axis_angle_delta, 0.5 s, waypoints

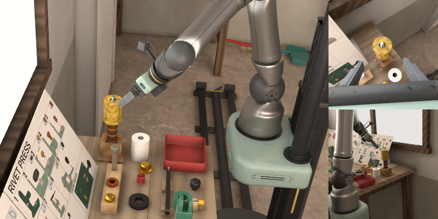R 473 229 238, 54 -31 -78, -50 -87 0, 85. Camera 417 1569 1064, -2 -84 -54, -100 -2 8

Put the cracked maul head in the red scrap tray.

position: 2.1 -1.4 -1.4; rotation: -0.37 -0.69 0.62 5.7
